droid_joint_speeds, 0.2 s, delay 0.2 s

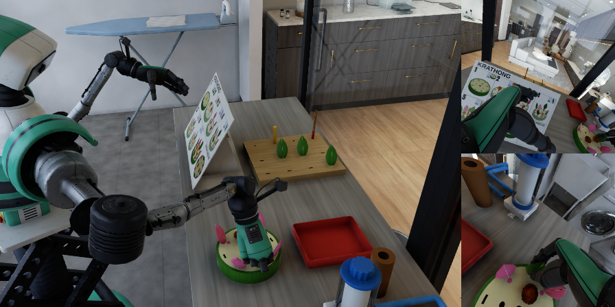R joints 73 98 -83 109 66 -80 135, 368 -544 81, 26 19 -95, -40 -87 -28, 7, tips 15 35 125, 24 55 127, 6 58 126, -10 42 58, -22 41 52. L joints 44 21 -17 115 61 -77 59, 502 8 325, -12 -85 -51, -99 13 2, 96, tips 15 12 123, 21 -106 124, 4 -106 125, -13 -107 122, -28 -104 102. Torso joints 259. Base. Camera -166 -1035 867, 56 63 -54, 74 -68 -3

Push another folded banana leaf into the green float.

[0.10, 0.13, 0.23, -0.01, 0.11, -0.16, -0.59, 0.62, 0.000, -0.046, -0.005, -0.001, 0.044, -0.005, 0.000, 0.053, 0.000, 0.000, -0.005, 0.021, 0.005, -0.001, 0.016, 0.00, 0.00, 0.00, 0.00, 0.00, 0.00, 0.00, 0.00, 0.000, 0.000, 0.000, 0.000, 0.000, 0.000, 0.000, 0.000, 0.000, 0.000, 0.000, 0.000, 0.000, 0.000, 0.000, 0.000, 0.000, 0.000, 0.00]
